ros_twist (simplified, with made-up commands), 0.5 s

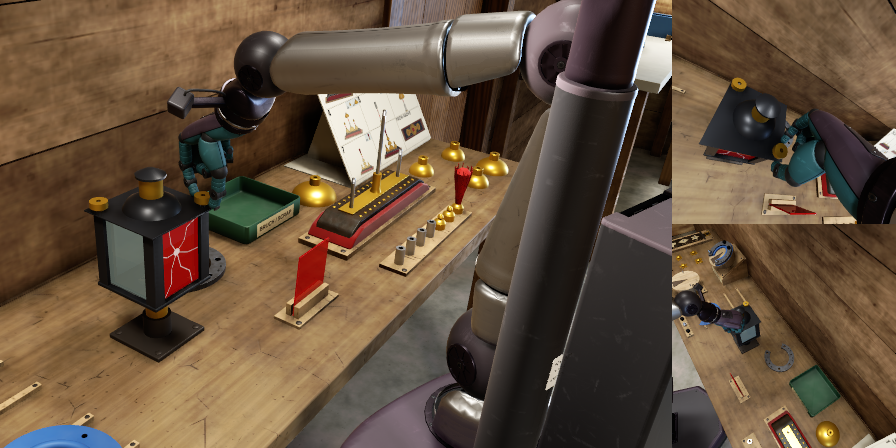R 481 139 234, -1 0 -100, 100 5 -1, 19, tips 14 23 124, 15 71 125, 7 43 73, -10 41 63, -22 40 58. Camera -295 596 665, 65 -60 -46, -64 -76 8

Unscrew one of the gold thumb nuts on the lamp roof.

twist: {linear: {x: 0.002, y: 0.002, z: 0.002}, angular: {x: 0.01, y: -0.01, z: -0.72}}
gripper: {position: 0.019}
thumb: {thumb_x: 0.000, thumb_y: 0.000, thumb_z: 0.000}
index: {index_x: 0.000, index_y: 0.000, index_z: 0.000}
middle: {middle_x: 0.001, middle_y: -0.001, middle_z: 0.003}
ring: {ring_x: 0.000, ring_y: 0.000, ring_z: 0.003}
little: {little_x: 0.000, little_y: 0.000, little_z: 0.000}
